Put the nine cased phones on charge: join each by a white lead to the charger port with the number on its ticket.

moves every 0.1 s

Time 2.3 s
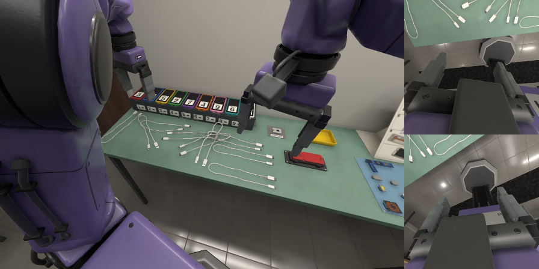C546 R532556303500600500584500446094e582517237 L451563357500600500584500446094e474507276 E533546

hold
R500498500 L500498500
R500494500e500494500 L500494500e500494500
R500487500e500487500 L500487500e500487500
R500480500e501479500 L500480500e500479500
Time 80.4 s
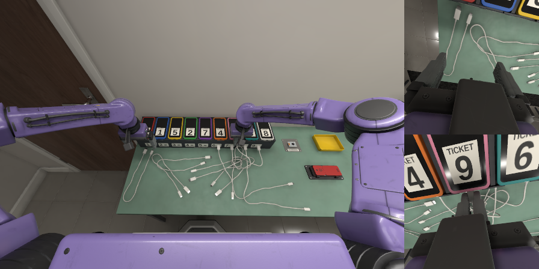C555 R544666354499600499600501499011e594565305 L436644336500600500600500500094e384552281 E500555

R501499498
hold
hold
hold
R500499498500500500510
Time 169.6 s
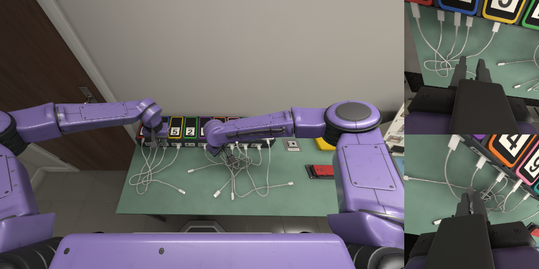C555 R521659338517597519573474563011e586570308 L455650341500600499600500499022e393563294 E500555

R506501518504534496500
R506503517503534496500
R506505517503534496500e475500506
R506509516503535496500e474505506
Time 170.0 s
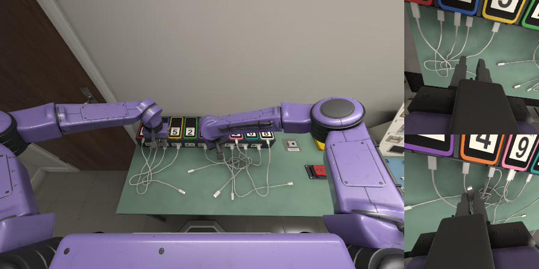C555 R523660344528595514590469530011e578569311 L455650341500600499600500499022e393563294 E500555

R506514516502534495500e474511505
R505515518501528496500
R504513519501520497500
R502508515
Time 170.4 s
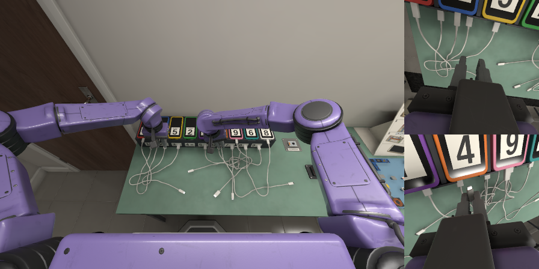C555 R524664350536593506593464502011e570572312 L455650341500600499600500499022e393563294 E500555

hold
hold
hold
R500500500500501500500
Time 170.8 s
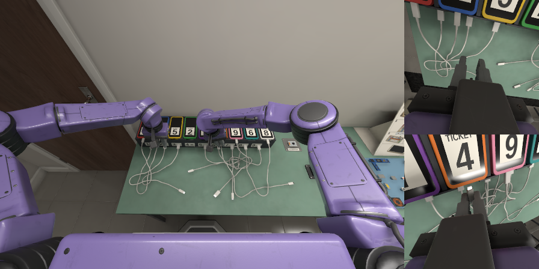C555 R524665351536593505593464499011e569573312 L455650341500600499600500499022e393563294 E500555

hold
hold
hold
R500500501
R500500502
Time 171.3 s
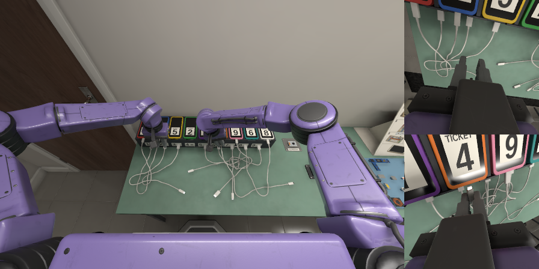C555 R524665351536593505593464499011e569573312 L455650341500600499600500499022e393563294 E500555

R500500505
R500500507
R500500509
R500500510
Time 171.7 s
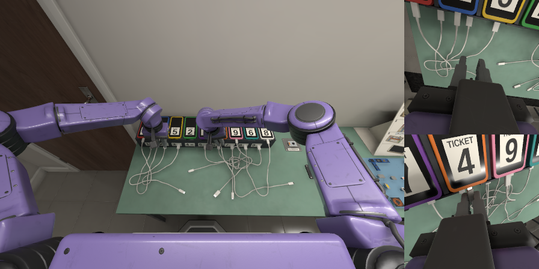C555 R524665353536593504593464498011e568574312 L455649341500600499600500499022e393563294 E500555

R501500511
R501500513
R501500513
hold
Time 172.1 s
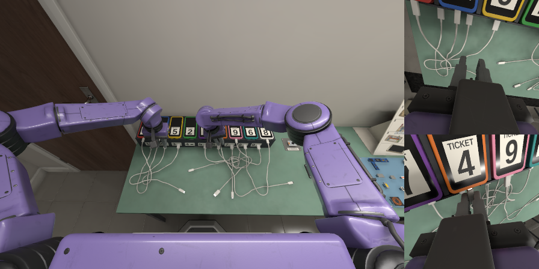C555 R524665355536593503593464499011e566575314 L455649342500600500600500499022e393563295 E500555

hold
hold
R501500508
R501500505
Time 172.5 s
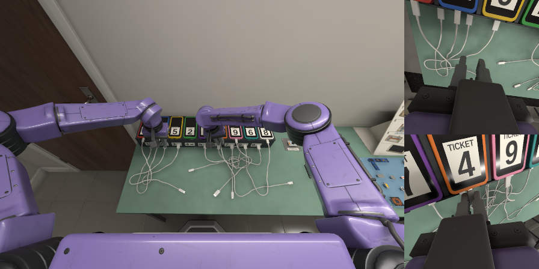C555 R524665355536593503593464499011e566575313 L455649342500600499600500499022e393563295 E500555

R501500503e505500500
R500500501
R500500501
hold
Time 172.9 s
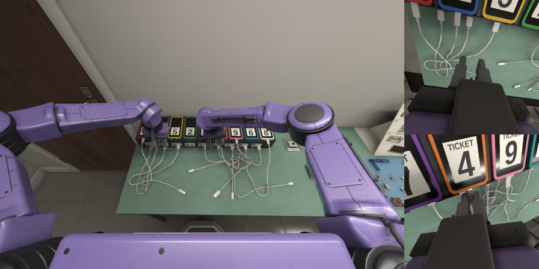C555 R524665354536593504593464498011e567575312 L455650341500600499600500499022e393563294 E500555

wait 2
R500500503
R500500506
R500500509501500504500
R500500511501500507500
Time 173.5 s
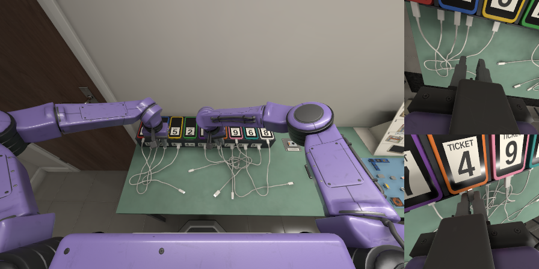C555 R524665354536593504593464499011e567575313 L455649341500600499600500499022e393563294 E500555

R500500512
R501500511501499503500
R501500511502499495500
R501500511502499488500
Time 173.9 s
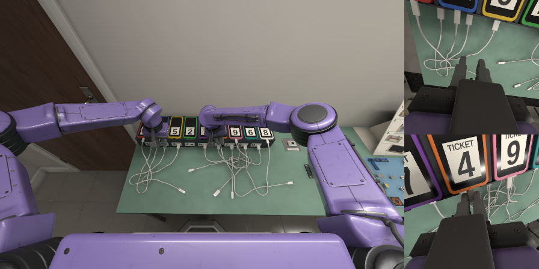C555 R524665355532595503595468499011e569575313 L455649342500600499600500499022e393563295 E500555

R501500511502499488500
hold
R500500508502499501500
R500500509503499506500
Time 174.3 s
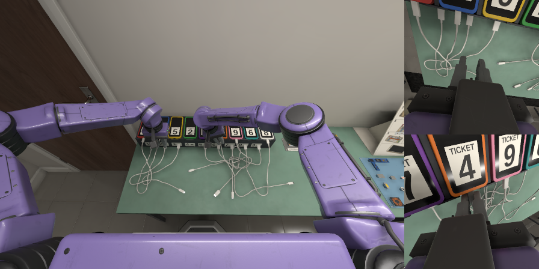C555 R525665356541591503591459499011e563576313 L455649342500600499600500499022e393563295 E500555

hold
hold
R500500505e507500499
R500500501
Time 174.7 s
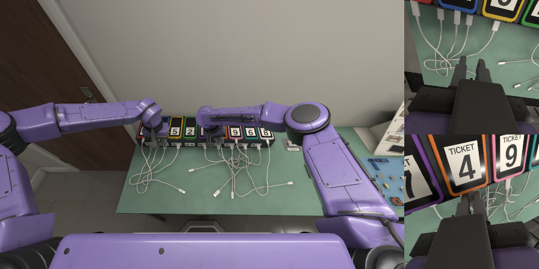C555 R524665356536593504593464499011e566575313 L455649342500600499600500499022e393563295 E500555

R500500499
R500500497
hold
hold
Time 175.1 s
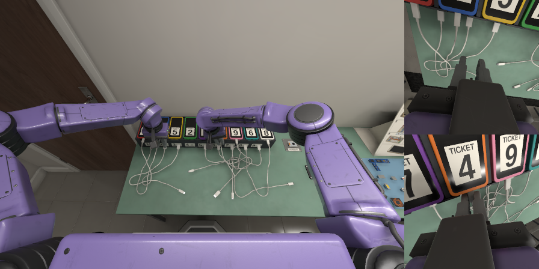C555 R524665354536593506593464499011e567575312 L455650341500600499600500499022e393563293 E500555

hold
R500499498
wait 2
R500499493
R500499489
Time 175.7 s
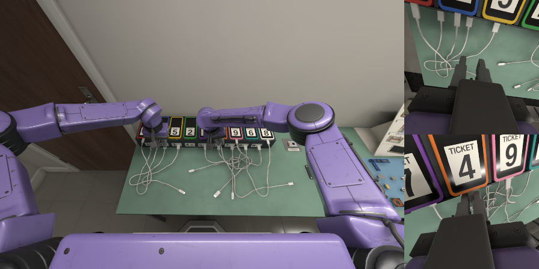C555 R525665354536593506593464499011e568574312 L455650341500600499600500499022e393563293 E500555

R500499488
hold
hold
R500500499
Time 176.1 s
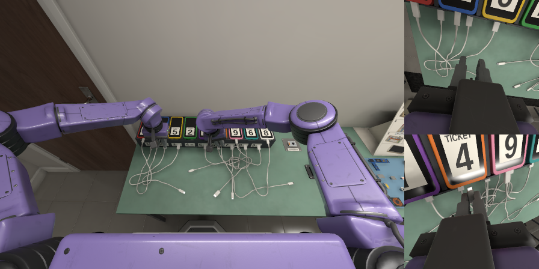C555 R524665352536593506593464499011e568573313 L455650341500600499600500499022e393563294 E500555

hold
hold
hold
R500500501501500500500
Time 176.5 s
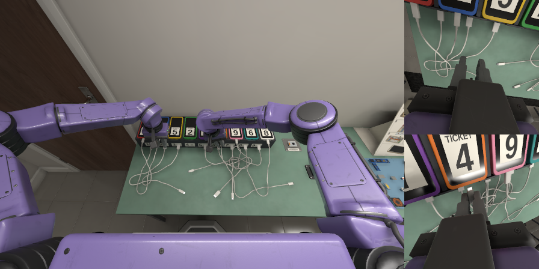C555 R524665351536593505593464499011e569573312 L455650341500600499600500499022e393563294 E500555

R500500503503499500500
R500501503504498500500
R500501502505498500500
R501501501505498500500
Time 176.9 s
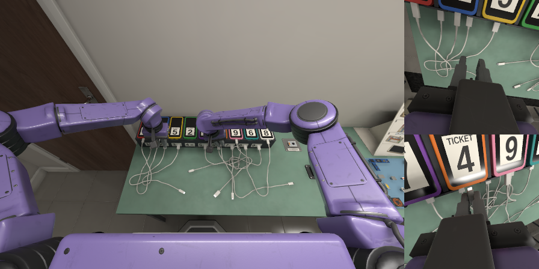C555 R524666352536593509593464499011e569573312 L455650341500600499600500499022e393563294 E500555

R501500501505498501500
R501500503e505502500
R500500505502499500500
R500501508
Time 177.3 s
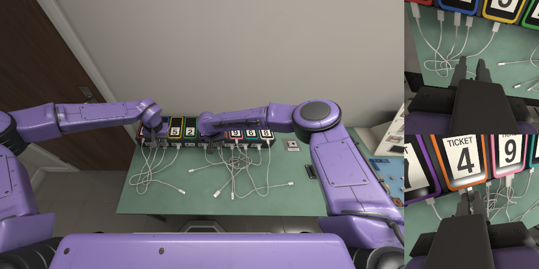C555 R525666353535593514594465499011e570573312 L455650341500600499600500499022e393563294 E500555

R500500510
R500499512
R500499513
R500499513
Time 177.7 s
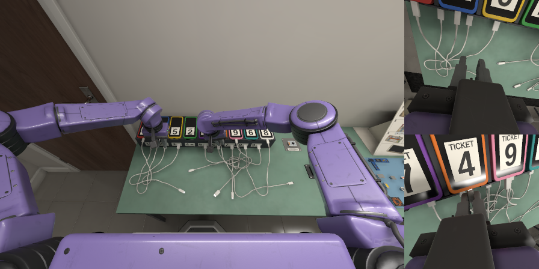C555 R524666355536593513593464499011e569574313 L455649342500600499600500499022e393563295 E500555

hold
R500500509
R500500508
R500500505
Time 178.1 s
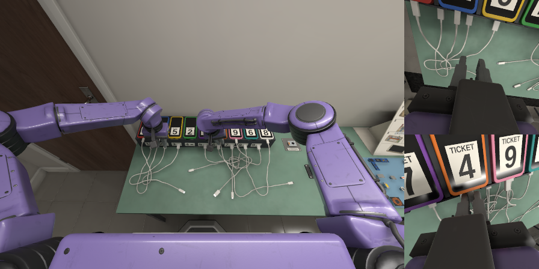C555 R524666356536593512593464499011e568574313 L455649342500600499600500499022e393563295 E500555

R500500502
R500500500
R500500498
hold
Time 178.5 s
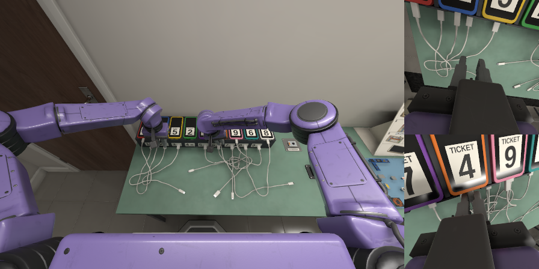C555 R525666355536592514593464499011e569573312 L455650341500600499600500499022e393563294 E500555

hold
hold
hold
hold
hold
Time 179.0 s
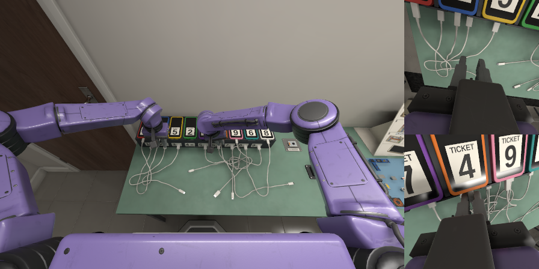C555 R525666354536592514593464499011e569573312 L455650341500600499600500499022e393563294 E500555

hold
hold
R500499499
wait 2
R500499498500500500510
R500499498500500500505
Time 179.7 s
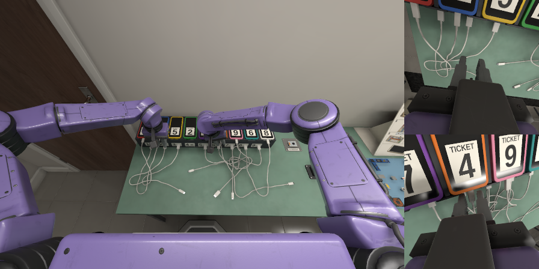C555 R525665354535592514593464499021e569573312 L455650341500600499600500499022e393563294 E500555

hold
hold
hold
R500500498
R500500497
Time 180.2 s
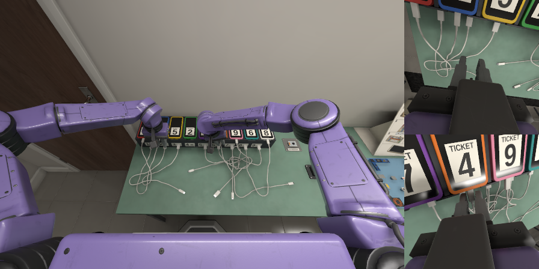C555 R525665354535592514593464499016e569572312 L455650341500600499600500499022e393563294 E500555

hold
hold
hold
R500500500500500500484
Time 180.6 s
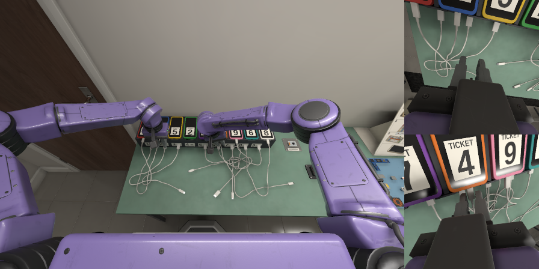C555 R525665353536592514593464499016e569572312 L455650341500600499600500499022e393563294 E500555

hold
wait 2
R500500501
R500500506
R501500510e499505501
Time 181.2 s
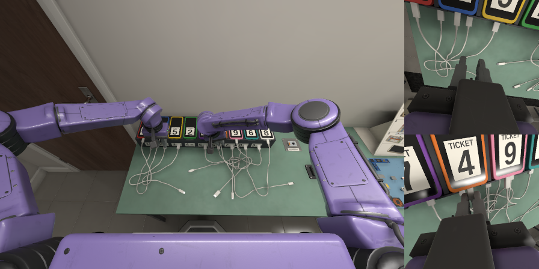C555 R525665354536592514593464499011e569572312 L455650341500600499600500499022e393563294 E500555

R501500511e500506499
hold
hold
R501500509
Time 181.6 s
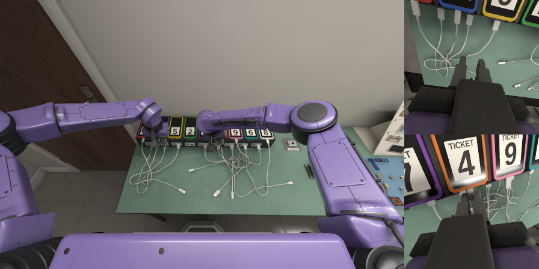C555 R524665355535593512593464499011e569574313 L455649342500600499600500499022e393563295 E500555

R501500506
R501500502
R501500499
R501500498
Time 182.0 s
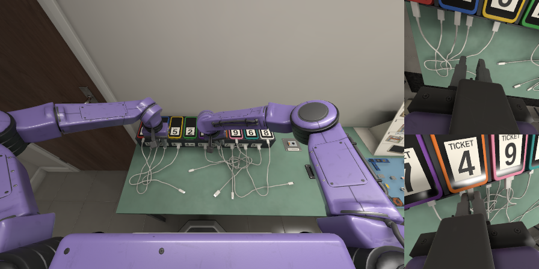C555 R525665354535593513593464499011e569573312 L455650341500600499600500499022e393563294 E500555

hold
R500500498
hold
hold
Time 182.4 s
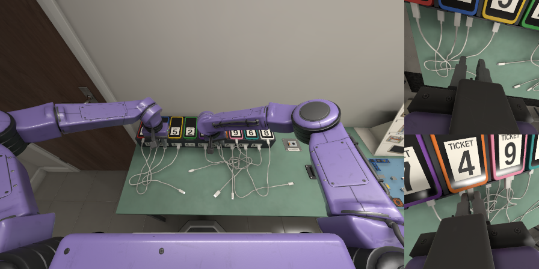C555 R525665353536592514593464499011e570573312 L455650341500600499600500499022e393563294 E500555

hold
R500500500
R500500502500500500510
hold
hold
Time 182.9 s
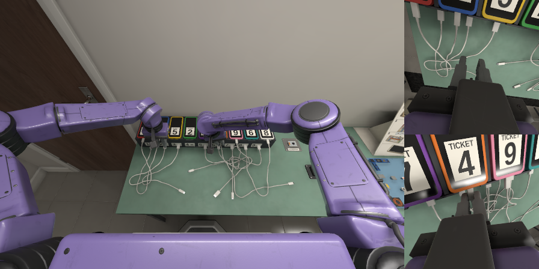C555 R525665354536592514593464499011e569573312 L455650341500600499600500499022e393563294 E500555

hold
hold
hold
hold
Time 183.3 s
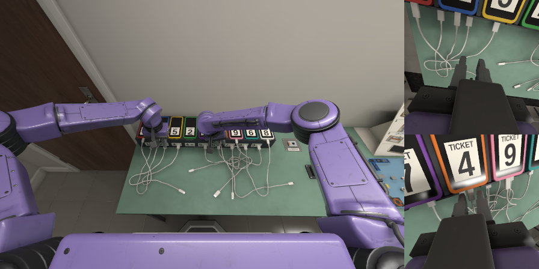C555 R525665354536592514593464499021e569573312 L455650341500600499600500499022e393563294 E500555

hold
R500500499499500501500
R500499499497500507500
R500499499494500514500
R500499500493500519500
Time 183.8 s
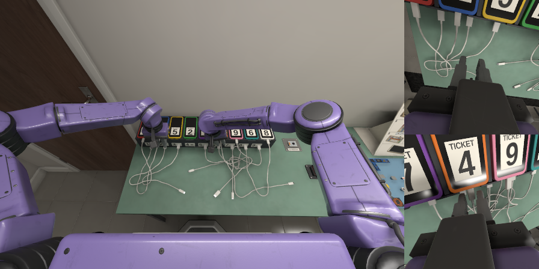C555 R525665354530595512595470500021e573573312 L455650341500600499600500499022e393563294 E500555

R500499500492501521500e537510492
R499498500492501522500
R499498500492502521500
R499498500494501516500
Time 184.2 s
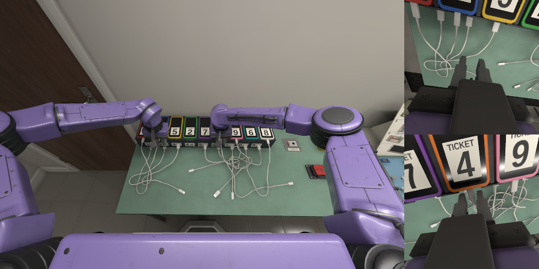C555 R524665354508600503600492500021e583576309 L455649341500600499600500499022e393563294 E500555

R500499500
hold
hold
hold
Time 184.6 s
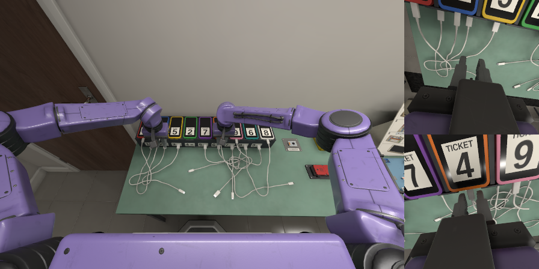C555 R524665354500600500600500500021e587577308 L455649341500600499600500499022e393563294 E500555

R500500500500500500479
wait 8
R501500501
hold
hold
R500500506
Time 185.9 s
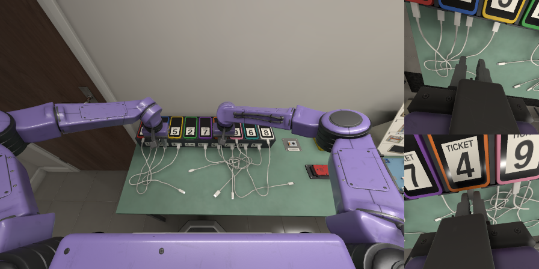C555 R524665354500600499600500500011e587577308 L455649341500600499600500499022e393563294 E500555

R500500510
R500500511
hold
hold
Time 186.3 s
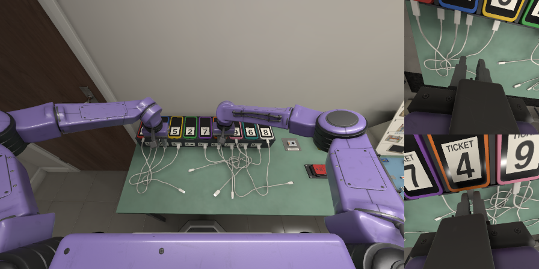C555 R524665355500600497600500500011e585577310 L455649342500600499600500499022e393563295 E500555

hold
R501500507
R501500503
R501500501
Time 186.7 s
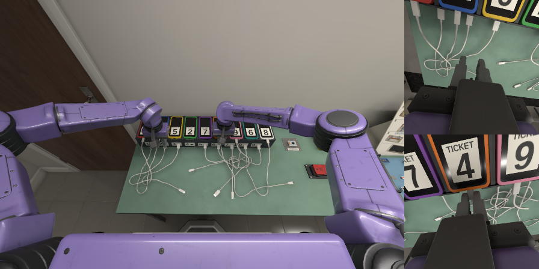C555 R524665355500600498600500500011e585577309 L455649342500600499600500499022e393563295 E500555

R501500500
hold
R501500500
hold
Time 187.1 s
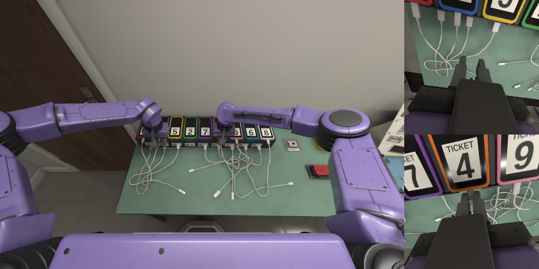C555 R524665354500600499600500500011e587577308 L455649341500600499600500499022e393563294 E500555

hold
R500500500
hold
R500500500500501500510
R500500500500501500507
hold
